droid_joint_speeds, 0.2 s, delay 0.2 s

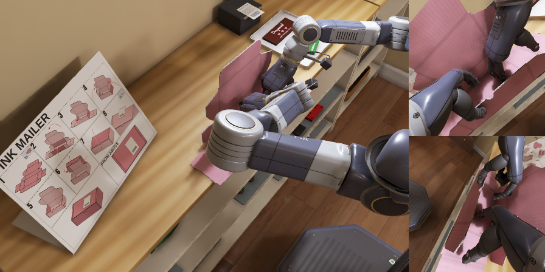R joints 40 65 -81 88 81 -73 -39, 478 -99 826, -1 -15 -99, 16 98 -15, 96, tips 15 -12 123, 23 104 125, 6 108 125, -10 40 67, -22 39 60. L joints 24 98 -113 109 48 -61 93, 468 36 855, 2 -1 -100, -98 18 -2, 57, tips 13 -11 124, 23 -83 125, 6 -83 125, -10 -40 66, -21 -39 60. Torso joints 513. Base. Camera 82 767 1816, 38 -48 -79, -77 -63 1

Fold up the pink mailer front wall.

[0.00, 0.00, 0.00, 0.00, 0.00, 0.00, 0.00, 0.08, 0.000, 0.000, 0.000, 0.000, 0.000, 0.000, 0.000, 0.000, 0.000, 0.000, 0.000, 0.000, 0.000, 0.000, 0.000, -0.05, -0.07, 0.12, -0.31, 0.73, 0.07, -0.49, 0.44, 0.005, 0.003, 0.005, 0.000, 0.000, 0.000, 0.000, 0.000, 0.000, 0.000, 0.000, 0.000, 0.000, 0.000, 0.000, 0.002, 0.000, 0.000, 0.00]
